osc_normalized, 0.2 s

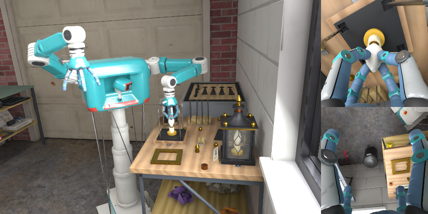R 515 -266 422, 0 0 -100, 0 100 0, 126, tips 0 -73 123, 72 0 123, 0 72 123, -72 0 123. L 360 229 133, 0 1 -100, -28 -96 -1, 19, tips 0 15 123, 17 0 123, 0 -18 122, -16 0 123. Base. Camera 1648 -391 645, -88 38 -30, 41 91 -6

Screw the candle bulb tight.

[0.000, 0.000, 0.000, 0.000, 0.000, 0.000, -1.00, 0.000, 0.000, 0.000, 0.000, 0.000, 0.000, 0.000, 0.000, 0.000, 0.000, 0.000, 0.000, 0.002, -0.003, 0.000, -0.006, -0.001, -0.672, 0.92, 0.000, 0.000, 0.000, 0.000, 0.000, 0.000, 0.000, 0.000, 0.000, 0.000, 0.000, 0.000, 0.000, 0.000, 0.000]
